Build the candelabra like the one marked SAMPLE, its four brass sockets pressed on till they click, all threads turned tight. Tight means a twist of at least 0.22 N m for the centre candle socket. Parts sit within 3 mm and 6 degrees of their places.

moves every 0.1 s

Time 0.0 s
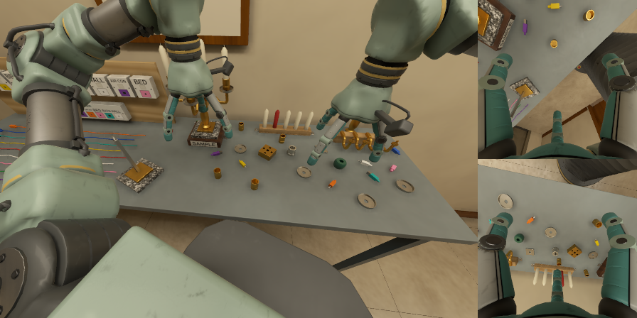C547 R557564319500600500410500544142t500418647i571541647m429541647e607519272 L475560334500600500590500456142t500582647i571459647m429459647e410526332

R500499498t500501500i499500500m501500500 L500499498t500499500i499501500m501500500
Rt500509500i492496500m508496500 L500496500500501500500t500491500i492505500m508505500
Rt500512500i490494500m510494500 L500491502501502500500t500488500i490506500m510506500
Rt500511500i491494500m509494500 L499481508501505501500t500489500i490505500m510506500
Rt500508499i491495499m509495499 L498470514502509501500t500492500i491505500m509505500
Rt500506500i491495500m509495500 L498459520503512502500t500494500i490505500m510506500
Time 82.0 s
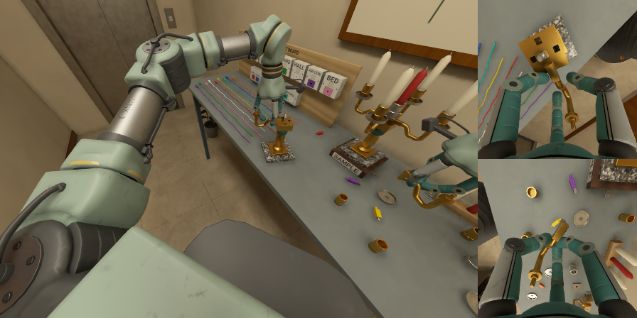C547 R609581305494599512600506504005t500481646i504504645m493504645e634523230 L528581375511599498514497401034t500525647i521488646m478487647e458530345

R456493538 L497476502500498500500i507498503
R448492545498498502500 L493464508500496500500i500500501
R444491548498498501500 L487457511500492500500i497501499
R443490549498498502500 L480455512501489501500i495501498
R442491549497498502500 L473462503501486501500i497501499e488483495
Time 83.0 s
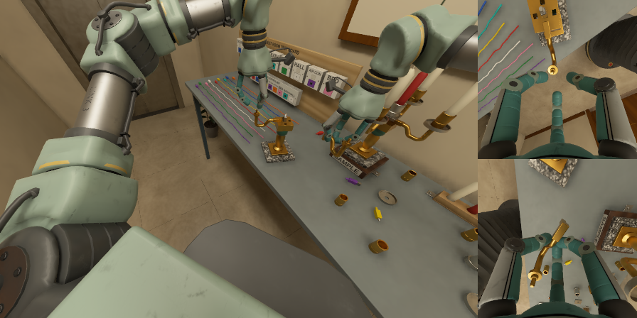C547 R568575342489599505599510510005t500481646i504504645m493504645e603518274 L511562368510599504541499409034t500525647i522487647m478487647e441519340

R445491548498498502500 L464499455501486500500
R448492545498498502500 L473500465500489501500
R455492539499498502500 L483500476500493501500
R465494531 L491499486
R477495520500499501500
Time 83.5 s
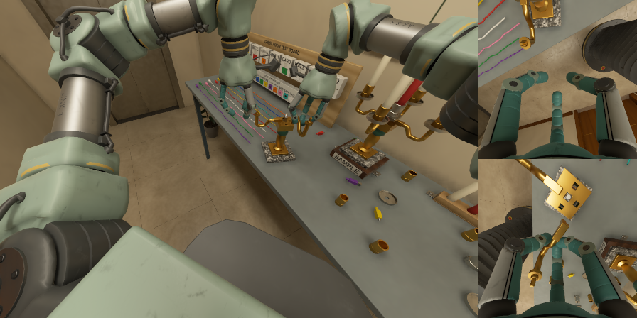C547 R548572360487599501598513512005t500481646i504504645m493504645e575521290 L501563356509599506554501416034t500525647i522487647m478487647e429520338

R487497510
R495497502
hold
hold
hold
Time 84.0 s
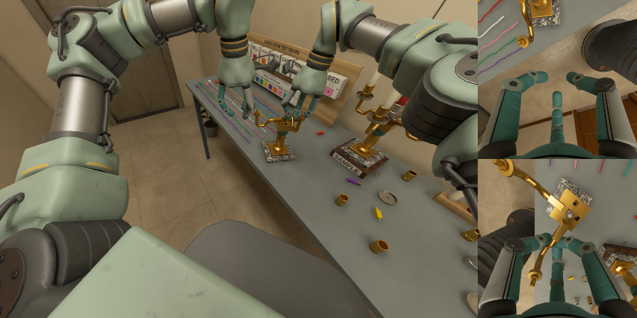C547 R545572363487599501598513513005t500481646i504504645m493504645e567522293 L500562355508599506554501416034t500525647i522487647m478487647e429520338

hold
R500499497
L501499498
L502498498
hold
L502498498
hold
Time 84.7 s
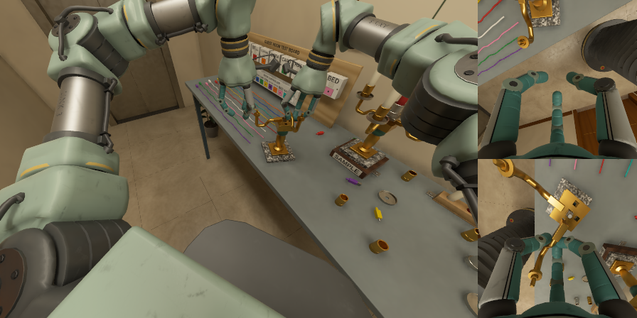C547 R545572363487599501598513513005t500481646i504504645m493504645e567522293 L501562355508599506554501416034t500525647i522487647m478487647e429520338

hold
R500501496499502500500
R499503495499504499500
R499506494498505499500
R499508494498506499500
R501508495
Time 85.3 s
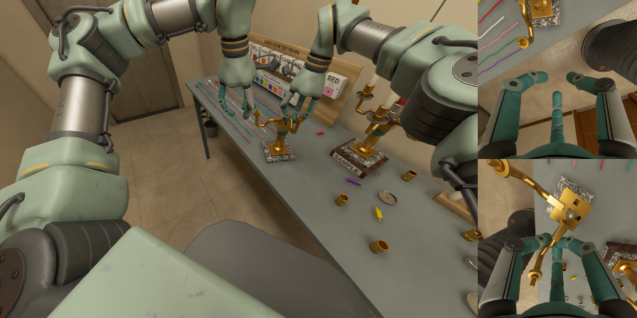C547 R544574362488599500599512508005t500481646i504504645m493504645e567523293 L501562355508599506554501416034t500525647i522487647m478487647e429520338

R502508495
R502506496
R502505496500501499500
R501504496501501498500
R500504496502500497500
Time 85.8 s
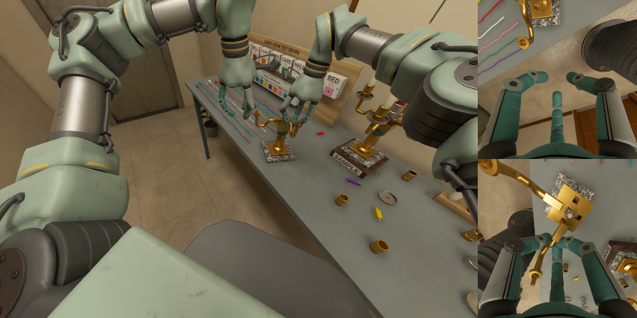C547 R545577362489599500599511505005t500481646i504504645m493504645e569524293 L501562355508599506554501416034t500525647i522487647m478487647e429520338

R499503496
R499502497502500498500
hold
hold
hold
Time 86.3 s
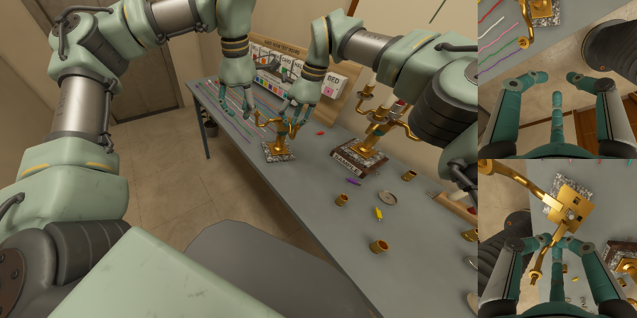C547 R544578362491600502599509505005t500481646i504504645m493504645e570523293 L501562355508599506554501416034t500525647i522487647m478487647e429520338

hold
hold
hold
R501498496
R502498495
hold
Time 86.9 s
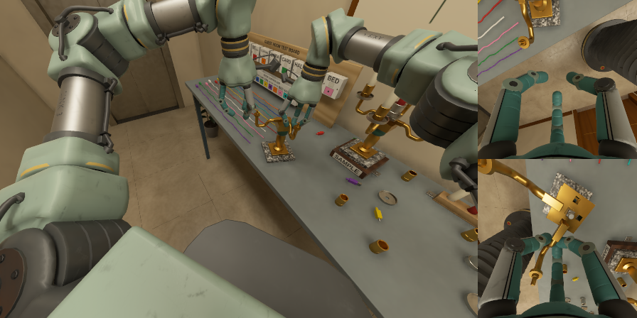C547 R545578362491600502600508505005t500481646i504503645m494504645e571523292 L501562355508599506554501416034t500525647i522487647m478487647e429520338

hold
hold
hold
R500501497501500499500
R499503497502500498500
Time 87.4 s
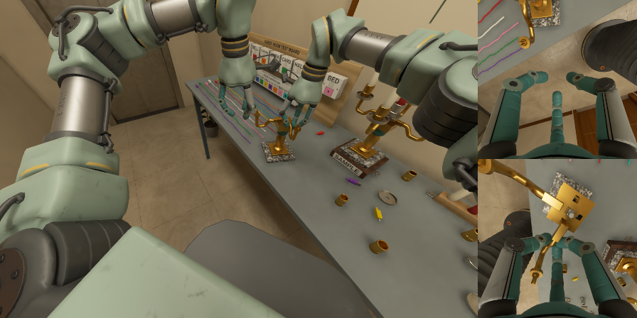C547 R545578361492600503600508505005t500481646i504503645m494503645e572523292 L501562355508599506554501416034t500525647i522487647m478487647e429520338

R499507497502500497500
R499510496502500497500
R499511497
R500511497
R500511498
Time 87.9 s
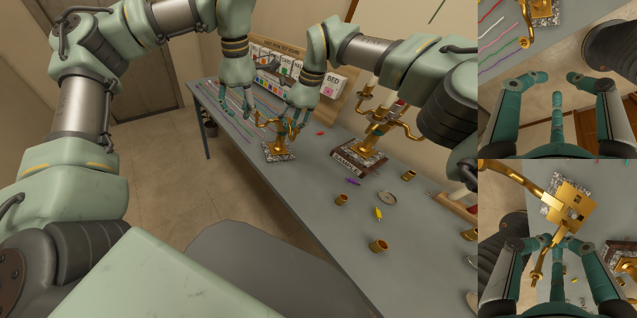C547 R545581362495600505600505505002t500483645i504502645m494503644e573523292 L501562355508599506554501416034t500525647i522487647m478487647e429520338

R500508498t500519490
Ri477488481m522489483
hold
Rt500513493
hold
Rt500511494i479491484m519492486
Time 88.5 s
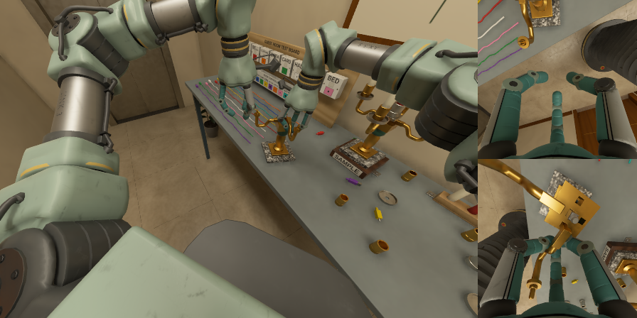C547 R544583361495600504600505505000t500488643i504499645m494500644e573524292 L501562355508599506554501416034t500525647i522487647m478487647e429520338

Rt500503498i493499494m507499495
Rt500493502i509508500m492508501
Rt500490503i514512502m487511503
Rt500489504
Rt500494502
Rt500499501i505503501
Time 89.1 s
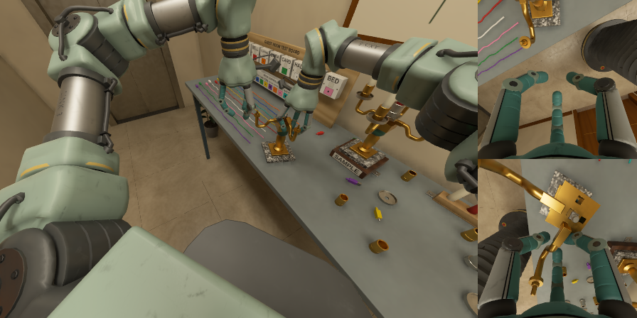C547 R544582361495600505600505505025t500477647i516510646m482510646e573524292 L501562355508599506554501416034t500525647i522487647m478487647e429520338

Rt500501500i504502501
R500500498i504501501
Ri505502501
Ri505502502
R500499498i506502502
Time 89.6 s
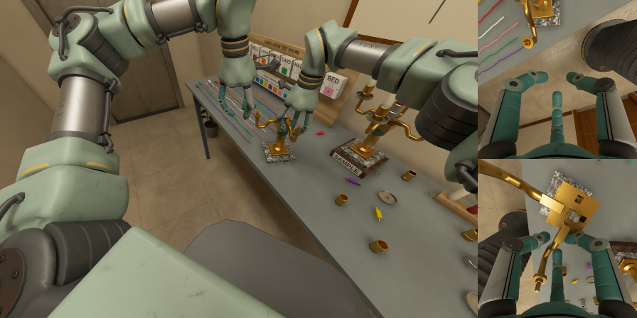C547 R544582361495600505600505505026t500478647i517511646m481511646e573524292 L501562355508599506554501416034t500525647i522487647m478487647e429520338

R500497499
R500496499i506501502
R500495499
R500495498501500500500i506500502
R500494498502500501500
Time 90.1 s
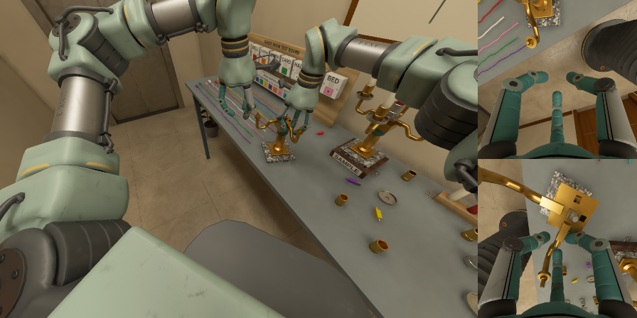C547 R544582361495600504600505505027t500478647i518512647m481511647e573524292 L501562355508599506554501416034t500525647i522487647m478487647e429520338

R501493497504500503500i507499502
R501493497505500505500
R502494496505500505500
R502494496505499505500i499500499
R502495497504500504500i496500499
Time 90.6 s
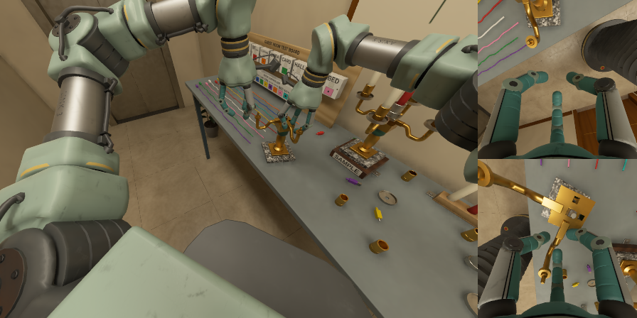C547 R544579361490599510599509506031t500478647i524511648m481511647e579523290 L501562355508599506554501416034t500525647i522487647m478487647e429520338

R501496497503500503500i495500498
hold
hold
hold
hold
hold
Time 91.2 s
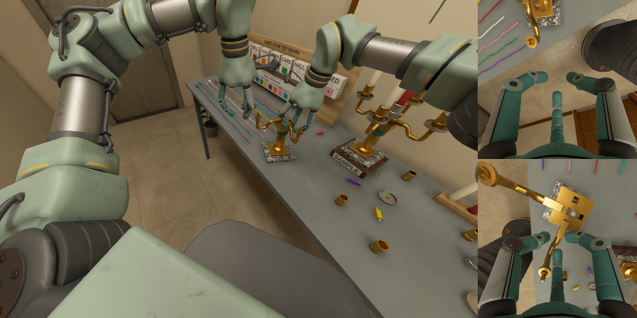C547 R544579361488598513599512506028t500478647i519511646m481511647e582523289 L501562355508599506554501416034t500525647i522487647m478487647e429520338

R501494498t500497500i502501500m497502500 L501498498500497500500
R501488498 L501497498501494500500
R500474498501502499500 L501495498501488499500
R500461497501503498500 L500492498502482499500
R501449494502506496500 L500491498502478499500
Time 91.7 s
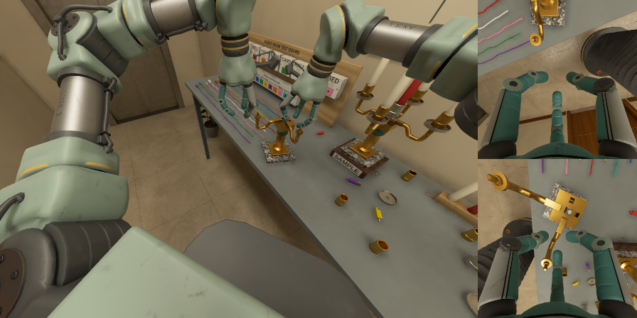C547 R545571361489598514599511504033t500475647i521512646m478513647e580519288 L501561355508599508565501424034t500525647i522487647m478487647e429520338

R503446488503508495500 L500490498503475499500
R509455476503510495500 L501490497503474499500
R515470463504511495500 L501490498504474498500
R520488453504511495500 L501490497503475498500
R522502449504510495500 L501490498503476498500
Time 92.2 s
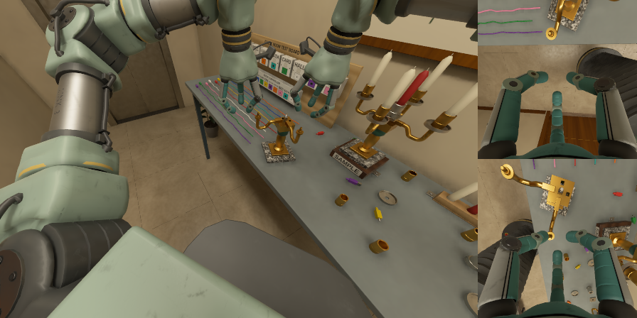C547 R549558350498598519600503491034t500475647i521512646m478513647e585507280 L501558355506599515587502451034t500525647i522487647m478487647e430518337

R518509456503508496500 L501492498503481498500
R513510466502506497500 L500494498502486499500
R507506480 L500496499501491499500
R504503490
hold
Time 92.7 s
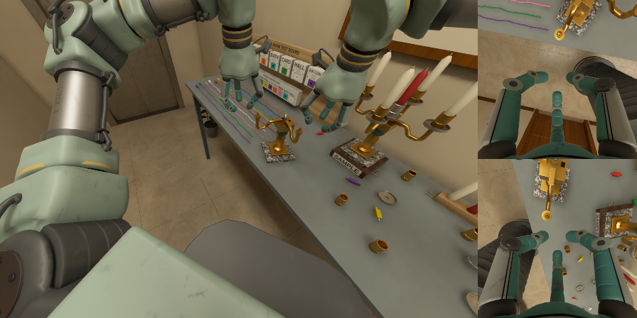C547 R554561340503598522599500484034t500475647i521512646m478513647e596505272 L501556356505598518594501466034t500525647i522487647m478487647e431517337

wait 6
R500499499
hold
hold
B500499498
B501495491
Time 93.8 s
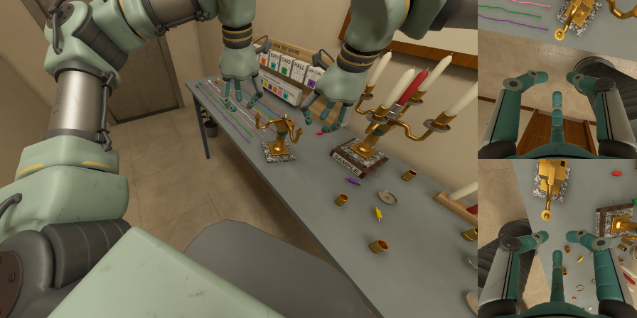C547 R554561340503598521599500484034t500475647i521512646m478513647e596505272 L501556355505598518594501466034t500525647i522487647m478487647e431517337

B501489480
B502484469
B502478458
B502473449
B502469441
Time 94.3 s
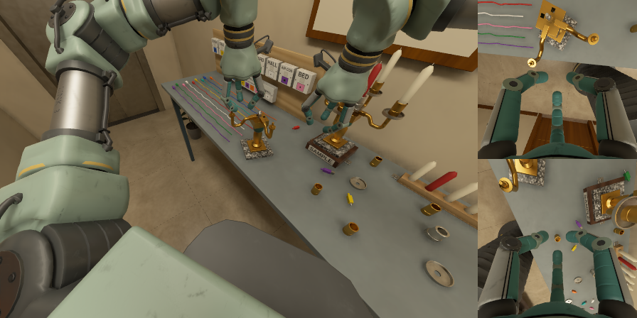C547 R554561340503598521599500484034t500475647i521512646m478513647e597505271 L502556355505598517594501466034t500525647i522487647m478487647e432517337

B502466434
B502462428
B502459423
R501498498 B503458420
B503457418
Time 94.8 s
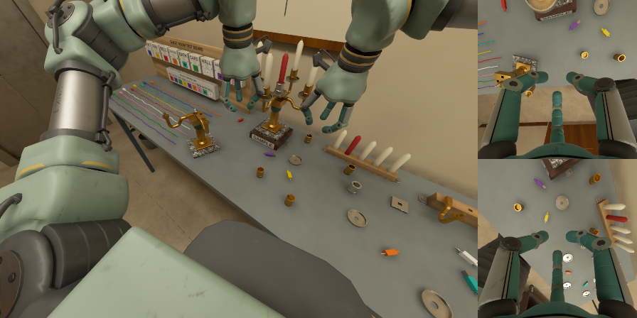C547 R554561340503598521599500484034t500475647i521512646m478513647e596505271 L501556355505598517594501466034t500525647i522487647m478487647e431517337

B502457418
B502457419
B502459421
B502461426
B502464431
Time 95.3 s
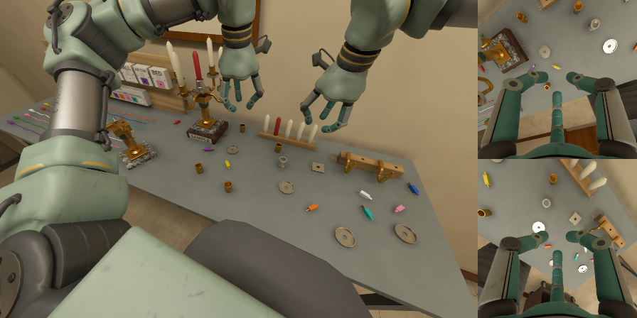C547 R553561340503598521599501484034t500475647i521512646m478513647e595505272 L500556355505598518594501466034t500525647i522487647m478487647e430517337

B502468438
B502472446
B502477456
B502482465
B502487475
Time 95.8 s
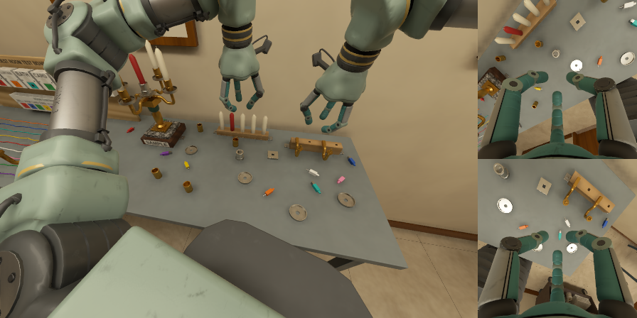C547 R553561340503598521599501484034t500475647i521512646m478513647e595505272 L500556355505598518594502466034t500525647i522487647m478487647e430517337

B501493486
hold
hold
hold
hold
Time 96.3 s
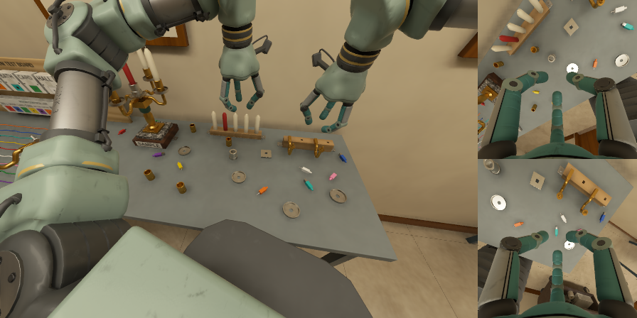C547 R554561340503598521599500484034t500475647i521512646m478513647e596505272 L501556355505598518594501466034t500525647i522487647m478487647e431517337

hold
hold
R506504503
R510510509
R519521521
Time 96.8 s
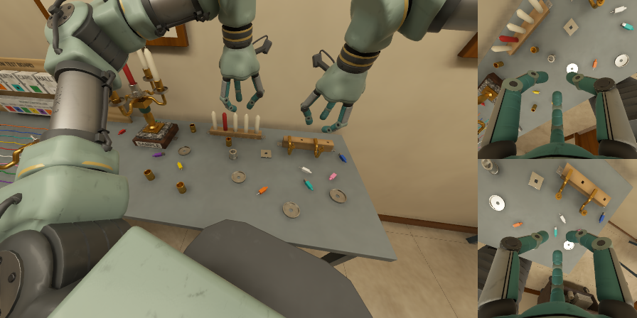C547 R555562341503598521599500484034t500475647i521512646m478513647e596506273 L501556356505598518594501466034t500525647i522487647m478487647e431517337

R528530530
R536537538
R540542542
R542543544
R542544544
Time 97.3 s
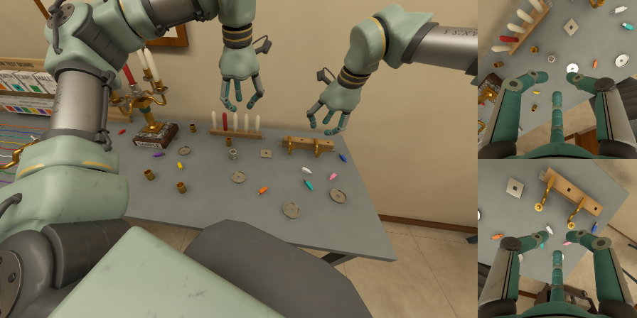C547 R568576356503598521599501484034t500475647i521512646m478513647e596518279 L501556356505598518594501466034t500525647i522487647m478487647e431517337

R541543543
R538541540
R531533532
R523524523
R514513512
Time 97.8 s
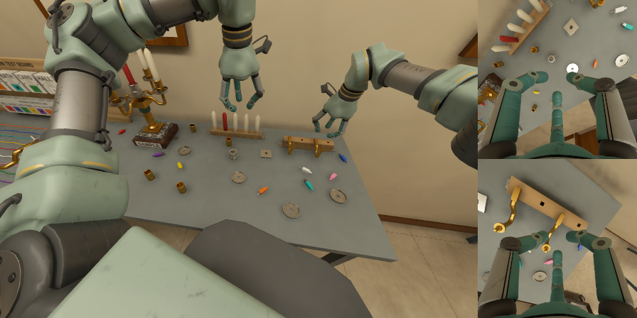C547 R582592371503598521599501484034t500475647i521512646m478513647e589532288 L501556355505598518594501466034t500525647i522487647m478487647e430517337

hold
hold
hold
hold
hold
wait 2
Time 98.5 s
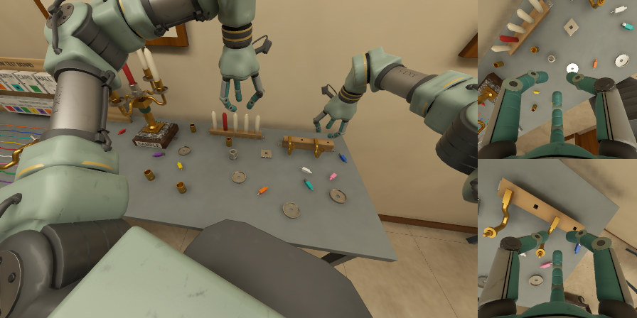C547 R583593373503598521599500484034t500475647i521512646m478513647e588534290 L501556355505598518594501466034t500525647i522487647m478487647e430517337

R499499497
hold
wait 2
R500506497
R500514497
R500528497
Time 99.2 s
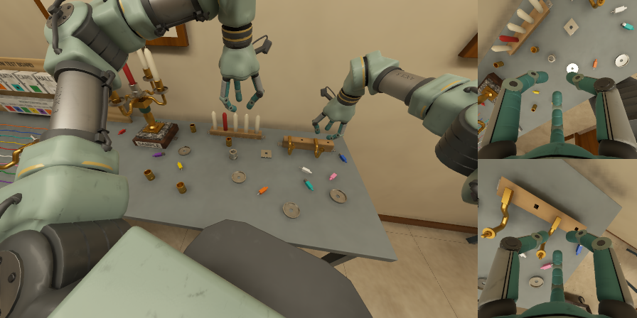C547 R583596373503598521599500484034t500475647i521512646m478513647e588535290 L501556355505598518594501466034t500525647i522487647m478487647e431517337

R500537497
R500541497
R500538498
R500528498
R500517498
